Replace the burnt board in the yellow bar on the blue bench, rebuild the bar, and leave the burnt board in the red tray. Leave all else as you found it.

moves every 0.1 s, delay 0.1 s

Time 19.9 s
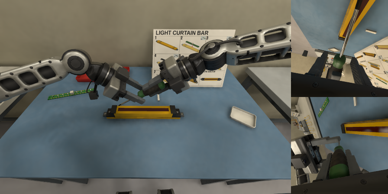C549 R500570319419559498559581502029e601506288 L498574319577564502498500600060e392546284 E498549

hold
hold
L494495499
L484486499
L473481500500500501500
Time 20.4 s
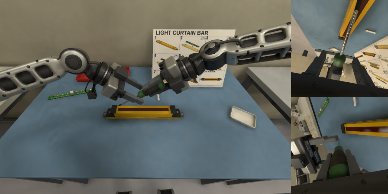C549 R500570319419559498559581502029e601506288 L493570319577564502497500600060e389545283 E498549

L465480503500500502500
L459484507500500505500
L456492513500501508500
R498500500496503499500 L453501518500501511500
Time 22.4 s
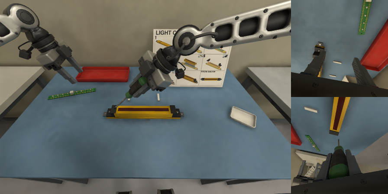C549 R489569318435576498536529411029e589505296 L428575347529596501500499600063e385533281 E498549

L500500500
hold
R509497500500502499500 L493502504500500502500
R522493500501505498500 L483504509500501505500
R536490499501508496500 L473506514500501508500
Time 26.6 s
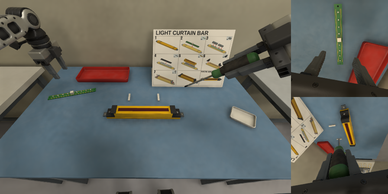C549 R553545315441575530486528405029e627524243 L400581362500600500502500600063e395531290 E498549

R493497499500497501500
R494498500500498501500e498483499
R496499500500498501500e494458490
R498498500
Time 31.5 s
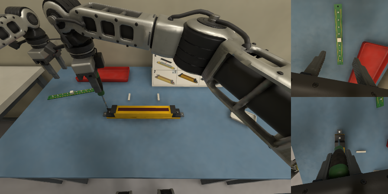C549 R457572326500600500483500599029e525525304 L400581362500600500502500600063e395530290 E498549

R500508500
hold
R500500500
hold
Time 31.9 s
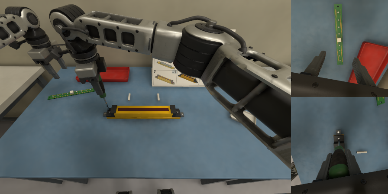C549 R457574326500600500484500599029e526526304 L400581362500600500502500600063e395531290 E498549

hold
R500502499
R500505499
R501506500
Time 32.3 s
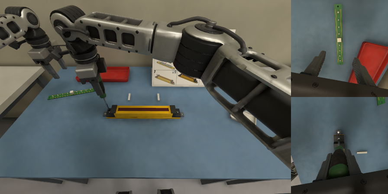C549 R457576326500600500484500599029e526527304 L400581362500600500502500600063e395531290 E498549

R500504501500496500500
R499504501499476500500
R499504501500455500500
R499504500500444500500
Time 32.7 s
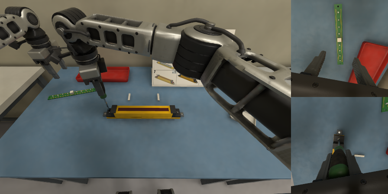C549 R457576326500600500451500587029e525527304 L400581362500600500502500600063e395531290 E498549

R499504500500442500500
R498504499500442500500
R498504499500442500500
R499504499499441500500
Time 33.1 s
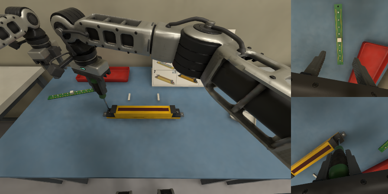C549 R456576326500600500400500509029e525526304 L400581362500600500502500600063e395531290 E498549

R499503499499442500500
R500503499499442500500
R500503498500442500500
R500503498500442500500
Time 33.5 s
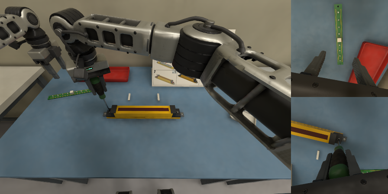C549 R456576325500600500422500438029e525526304 L400581362500600500502500600063e395531290 E498549

R501503499499441500500
R501503499499441500500
R501504499499442500500
R501504499500442500500
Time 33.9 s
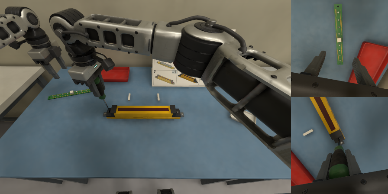C549 R456576325500600500497500400029e526526304 L400581362500600500502500600063e395531290 E498549

R502504499500442500500
R502504500499442500500
R501504501499442499500
R501504500500442499500
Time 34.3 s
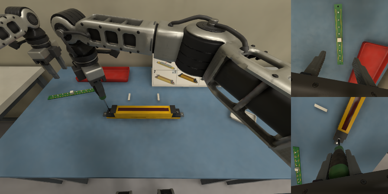C549 R457576325500600500581500442029e526525305 L400581362500600500502500600063e395531290 E498549

R501504500500442500500
R502504501499442500500
R501504502499446500500
R501504501500466500500
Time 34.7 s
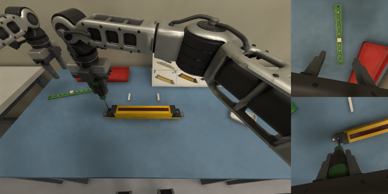C549 R458576325500600500598500517029e527525305 L400581362500600500502500600063e395531290 E498549

R500504500500487500500
hold
hold
R500500500500502500500
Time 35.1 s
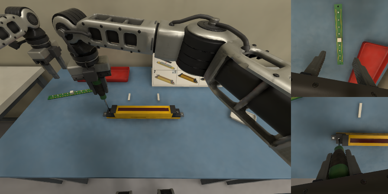C549 R458576325500600500597500522029e527525305 L400581362500600500502500600063e395531290 E498549

R500497500500503500500
R500496500
R500496500500505500500
R500498500500525500500
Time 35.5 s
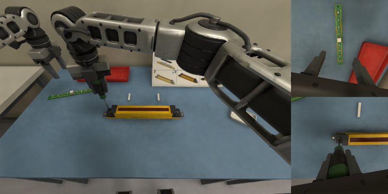C549 R458575325500600500598500517029e527525305 L400581362500600500502500600063e395530290 E498549

R499499499500545500500
R499500499500555500500e497503500
R499500499500557500500
R498500500500557500500
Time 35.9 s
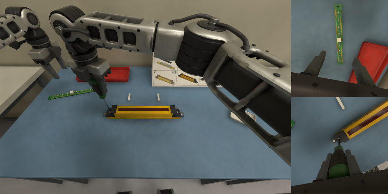C549 R457575325500600500577500436029e527526305 L400581362500600500502500600063e395531290 E498549

R498500500500557500500
R499500500500557500500
R499500500500557500500
R499499500500557500500
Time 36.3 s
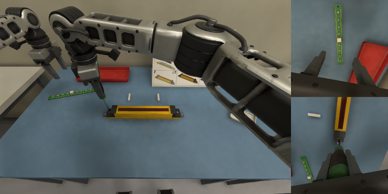C549 R457575325500600500502500400029e526525304 L400581362500600500502500600063e395531290 E498549

R498499501501557500500
R499500501501557500500
R500500501500557500500
R500500502500557500500
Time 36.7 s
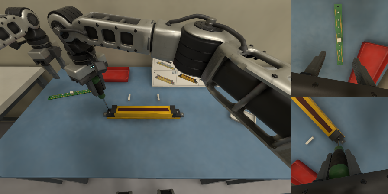C549 R456575325500600500433500426029e525525304 L400581362500600500502500600063e395531290 E498549

R500500502500557500500
R500500501500557500500
R501499501500557500500
R501499501500557500500e501502500
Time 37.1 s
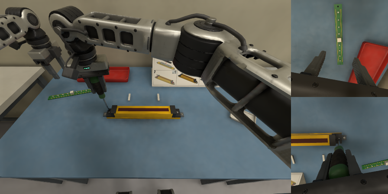C549 R456575326500600500400500502029e525525304 L400581362500600500502500600063e395531290 E498549

R501500501500557500500
R501500501500558499500
R502499501500558499500
R502500499500557500500
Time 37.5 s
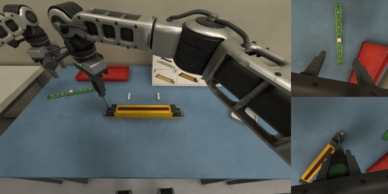C549 R457573326500600500446500584029e525524304 L400580362500600500502500600063e395530290 E498549

R501500500500553500500
R501500500500533500500e501504501
R500500499500512500500
hold
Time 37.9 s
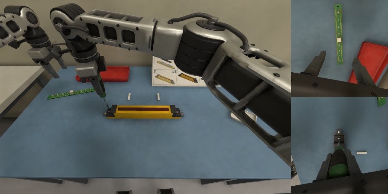C549 R457575326500600500484500599029e526526304 L400581362500600500502500600063e395531290 E498549

hold
R500502501
R500504501
R500504500
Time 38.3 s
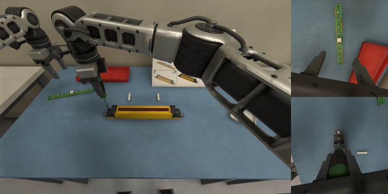C549 R457576326500600500483500599029e526526304 L400581362500600500502500600063e395531290 E498549

R500503500500496500500
R499502500500476500500
R499502500500455500500
R498502500500444500500
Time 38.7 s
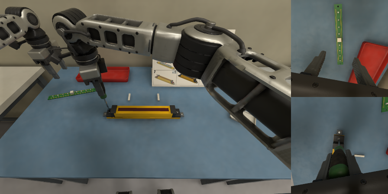C549 R457576326500600500451500587029e525526304 L400581362500600500502500600063e395531290 E498549

R498502500500442500500
R499502500500442500500
R499502500500442501500
R499502499499442501500
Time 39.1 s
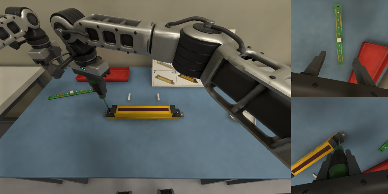C549 R456576326500600500402500519029e525526304 L400581362500600500502500600063e395531290 E498549

R499502499500442500500
R499502498500441500500
R500502499500441500500
R500502499499442500500
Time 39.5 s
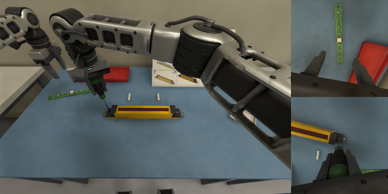C549 R456576325500600500429500429029e525526304 L400581362500600500502500600063e395531290 E498549

R501502499499442500500
R501502498500442500500
R501502499500442500500
R501501500499442500500
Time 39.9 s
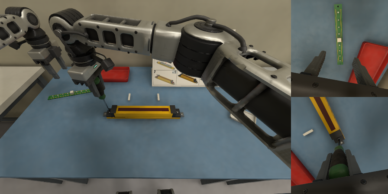C549 R456576325500600501497501400029e525525304 L400581362500600500502500600063e395531290 E498549

R502501500499442500500
R502501500500442500500
R502501500500442500500
R501501501500442500500
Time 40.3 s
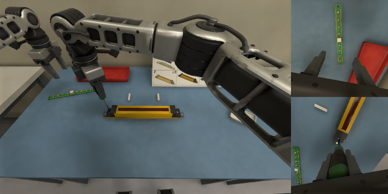C549 R457576325500600500575500434029e526525305 L400581362500600500502500600063e395531290 E498549

R501501501500442500500
R501501501500442500500
R501501501500447500500
R501499501500468500500
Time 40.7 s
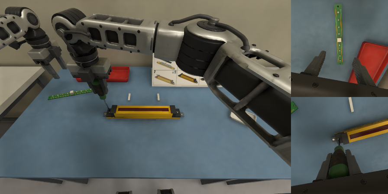C549 R457576325500600500599500512029e527525305 L400581362500600500502500600063e395531290 E498549

R500496501500491500500
R500495500
R500496500500505500500
R500498499500524500500
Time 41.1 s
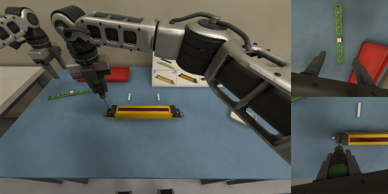C549 R458575325500600500599500513029e527524305 L400581362500600500502500600063e395531290 E498549

R499499499500546500500
R499500499500555500500
R499500499500557500500e497503500
R498500499500557500500
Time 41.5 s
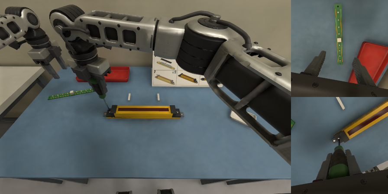C549 R457574325500600500583500445029e527525305 L400581362500600500502500600063e395531290 E498549

R498500500500557500500
R498500500500557500500
R499500500500557500500
R499499501500557500500
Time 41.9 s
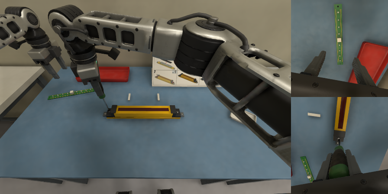C549 R457575325500600500513500401029e526525304 L400581362500600500502500600063e395531290 E498549

R499499502501557500500
R499500501501557500500
R499500501500557500500
R500500501500557500500
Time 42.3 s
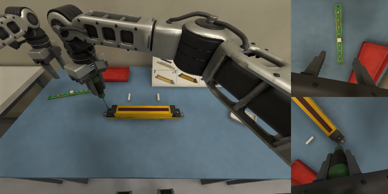C549 R456574325500600500433500426029e525524304 L400581362500600500502500600063e395531290 E498549

R500500501500557500500
R501500501500557500500
R501500502500557500500e500503500
R501500502500557500500
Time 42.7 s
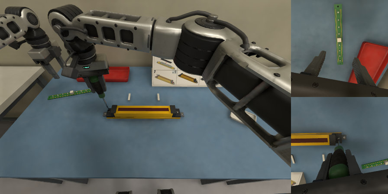C549 R456574326500600500400500502029e525524304 L400581362500600500502500600063e395530290 E498549

R501500501500558500500 L500500500
R501499500500558500500
R502499500500557500500
R502500500500557500500
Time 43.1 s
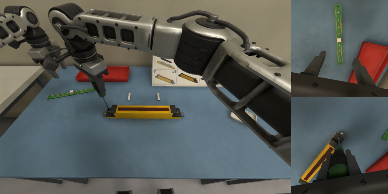C549 R457574326500600500437500578029e526524304 L400580362500600500502500600063e395530290 E498549

R501500500500553500500
R500500500499533500500
R500500500499512500500
R500500499500502500500
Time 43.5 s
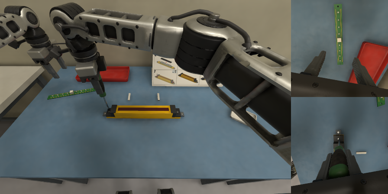C549 R457574326500600500484500599029e526524304 L400580362500600500502500600063e395530290 E498549

hold
hold
R500502500
R500504500
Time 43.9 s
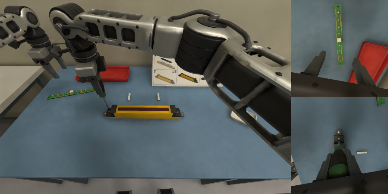C549 R457574326500600500483500599029e526524304 L400580362500600500502500600063e395530290 E498549

R500505500
R500503500500496500500
R499501501500476500500
R499501501500455500500
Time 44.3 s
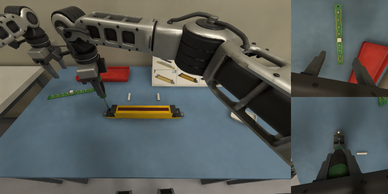C549 R457575326500600500469500595029e526524304 L400580362500600500502500600063e395530290 E498549

R499501500500444500500
R499501500500442500500
R498501500500442500500
R499501499500442500500
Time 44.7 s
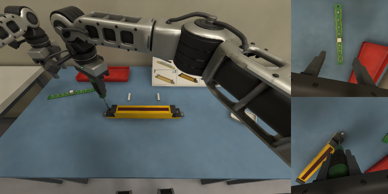C549 R456575326500600500404500530029e525524304 L400580362500600500502500600063e395530290 E498549

R499501499500442501500
R499501499500442501500
R499501499500442500500
R499501499500441500500
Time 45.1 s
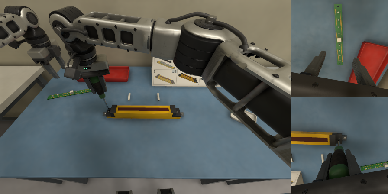C549 R456575325500600500410500456029e525524304 L400580362500600500502500600063e395530290 E498549

R500501499499441500500
R501501499499442500500
R501501498500442501500
R501501498500442500500
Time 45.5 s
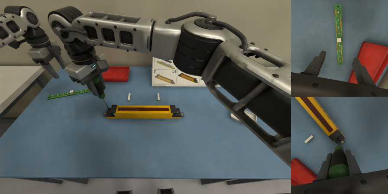C549 R456575325500600501487501401029e526524304 L400580362500600500502500600063e395530290 E498549

R501501499499442500500
R501501500499442500500
R502501500499442500500
R502501500500442500500
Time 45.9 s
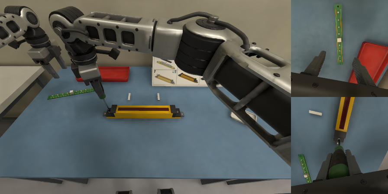C549 R457575325500600500559500419029e526524304 L400580362500600500502500600063e395530290 E498549

R502501500500443500500
R501501501500443500500
R501501501500442499500
R501500501500446499500
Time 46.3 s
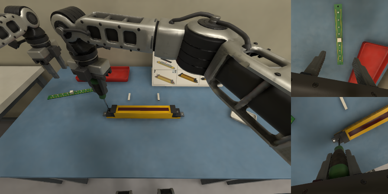C549 R457575325500600500600500493029e527524305 L400580362500600500502500600063e395530290 E498549

R501498501500468500500
R501496501500491500500
R500495500500501499500
R499496499500505499500
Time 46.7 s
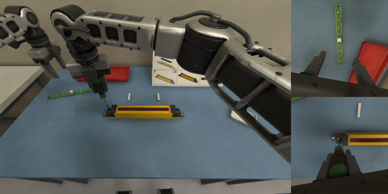C549 R458574325500600500598500520029e526524304 L400580362500600500502500600063e395530290 E498549

R499498499500524500500
R499500499500545501500
R499500499500555500500
R499500499500557500500
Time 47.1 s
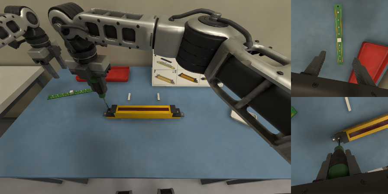C549 R457574325500600499589499454029e526523304 L400580362500600500502500600063e395530290 E498549

R499500500501557500500e500502500
R499500500501557500500
R498500500500557500500
R498500500500557500500
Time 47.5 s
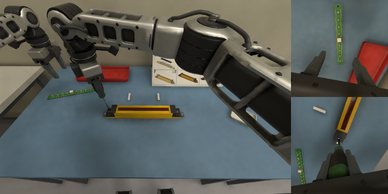C549 R457574325500600500534500406029e526524304 L400580362500600500502500600063e395530290 E498549

R499499501500557500500
R499499501500557500500
R499500501500557500500
R499500501501558500500
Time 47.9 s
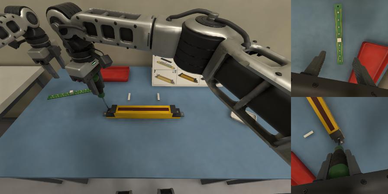C549 R456574325500600499451500413029e525523304 L400580362500600500502500600063e395530290 E498549

R500500502501558500500
R501500502500557500500e499503501
R501499502500557500500
R501500501500557500500
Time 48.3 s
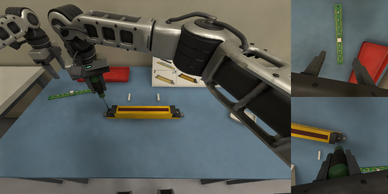C549 R456575326500600500402500481029e525526304 L400582362500600500502500600063e395531290 E498549

R501501501500557500500
R501500501500557500500
R501499500500557500500
R501499500500557500500
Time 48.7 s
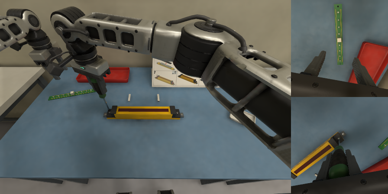C549 R457575326500600500422500562029e526525304 L400582362500600500502500600063e395531290 E498549

R501500500500557500500
R502500500500553500500
R501500500500534500500
hold
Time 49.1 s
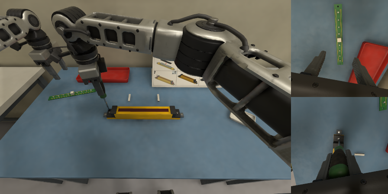C549 R457575326500600500483500599029e526525304 L400582362500600500502500600063e395531290 E498549

hold
hold
R500502499500500500500
R500504499
R501504500
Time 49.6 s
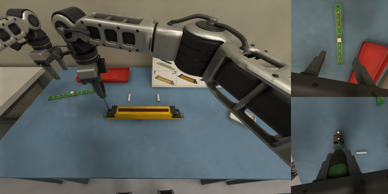C549 R457576326500600500483500599029e526526304 L400582362500600500502500600063e395531290 E498549

R500503500500496500500
R499502500500476500500
R499501500500455500500
R498501500500445500500
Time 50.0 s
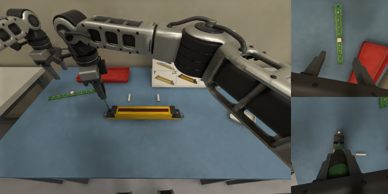C549 R457577326500600500460500591029e526526304 L400582362500600500502500600063e395531290 E498549

R498501500500443500500
R498501499500442500500
R499501499500442500500
R499501499499442500500
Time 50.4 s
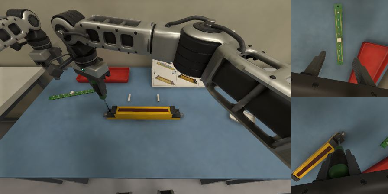C549 R456577326500600501404500529029e525525304 L400582362500600500502500600063e395531290 E498549

R499501499499443500500
R499501498500443501500
R500501498500442501500
R500501499499442500500
